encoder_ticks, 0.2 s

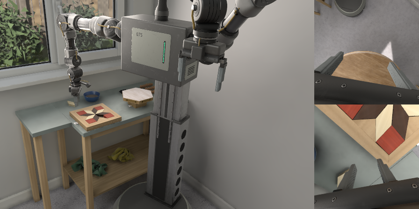R joints 24 93 -116 104 1 -10 140, 55 -614 72, 0 0 -100, 78 62 0, 51. L joints -25 143 36 99 -79 45 131, 465 404 603, 0 0 -100, 0 100 0, 110. Torso joints 895. Base. Camera 1190 710 892, -77 -47 -43, -55 83 6
2323,3111,733,3226,2063,1931,3640,51,1767,3672,2455,3173,1144,2565,3544,110,895,0,0,2048

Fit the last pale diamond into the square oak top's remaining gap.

2290,3088,702,3087,2127,2049,3755,51,1767,3673,2455,3172,1145,2565,3544,110,895,0,0,2048
